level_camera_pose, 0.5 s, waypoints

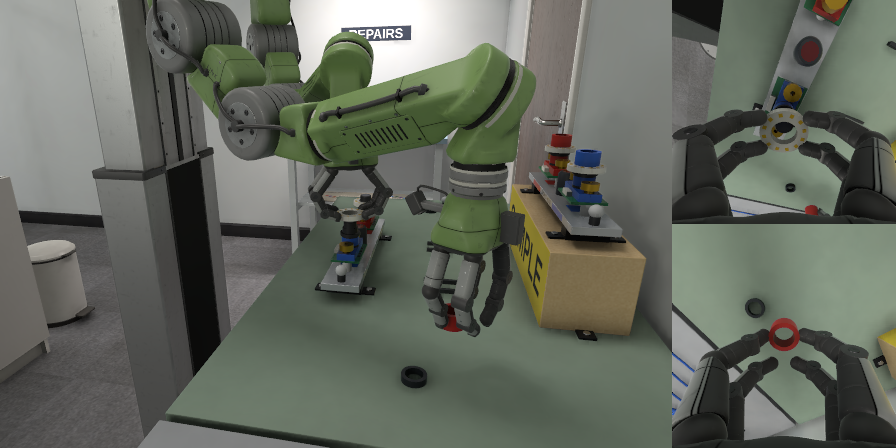R 149 281 480, 0 100 0, 71 0 70, 29, tips 18 -22 147, 18 23 146, -18 15 145, -18 -15 145. L 20 250 756, 1 100 -1, 99 -1 14, 34, tips 19 26 130, 18 -25 130, -18 -25 130, -18 24 130. Base. Camera 366, -1 33 95, 100 2 0
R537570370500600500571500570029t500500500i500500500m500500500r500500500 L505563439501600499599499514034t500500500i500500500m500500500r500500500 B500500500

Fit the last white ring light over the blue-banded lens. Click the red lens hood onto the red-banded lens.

R537570370500600500571500570013t500512496i500484495m500491497r500509497 L505567439502600500599498512020t500496498i500508496m500508497r500491496 B499500500
